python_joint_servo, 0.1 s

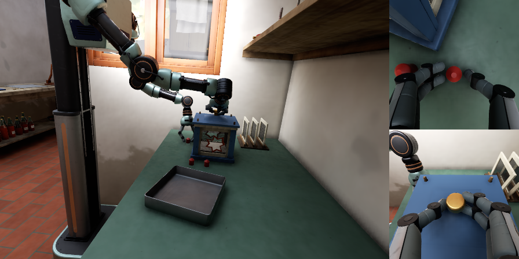R joints 37 -8 47 50 -83 -2, 593 38 239, -1 83 -55, 100 1 1, 20, tips 0 -18 144, 12 20 146, -12 18 145. L joints 6 4 69 24 -71 8, 455 189 20, 10 -33 -94, -96 -27 -1, 31, tips 0 25 145, 12 -23 147, -12 -23 146. Torso joints 872. Base. Camera 484 -992 437, 1 96 -28, 100 2 7
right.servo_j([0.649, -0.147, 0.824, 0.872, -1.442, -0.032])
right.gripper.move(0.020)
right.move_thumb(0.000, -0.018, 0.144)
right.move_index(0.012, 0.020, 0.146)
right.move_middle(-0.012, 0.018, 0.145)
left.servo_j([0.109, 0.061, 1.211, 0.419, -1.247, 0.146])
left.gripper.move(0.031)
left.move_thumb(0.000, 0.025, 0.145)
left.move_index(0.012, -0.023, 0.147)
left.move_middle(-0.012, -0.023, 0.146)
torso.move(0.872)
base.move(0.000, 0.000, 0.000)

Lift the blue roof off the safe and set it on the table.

right.servo_j([0.653, -0.146, 0.806, 0.866, -1.436, -0.034])
right.gripper.move(0.005)
right.move_thumb(0.000, 0.016, 0.125)
right.move_index(0.012, -0.009, 0.133)
right.move_middle(-0.012, -0.008, 0.133)
left.servo_j([0.115, 0.065, 1.208, 0.423, -1.256, 0.147])
left.gripper.move(0.037)
left.move_middle(-0.012, -0.034, 0.149)
